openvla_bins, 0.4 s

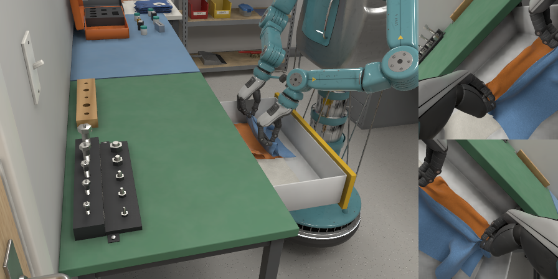R 153 -96 1447, 16 80 57, -96 27 -12, 0, tips 16 41 123, 22 56 125, 4 54 124. L 201 2 1293, 16 81 57, 95 -28 13, 0, tips 16 -42 122, 21 -55 124, 4 -53 124. Base. Camera 1430, 4 -85 -53

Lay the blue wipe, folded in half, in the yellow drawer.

122 133 129 128 128 128 0 128 128 128 128 128 128 128 128 128 121 133 130 128 128 128 0 128 128 128 128 128 128 128 128 128 128 128 128
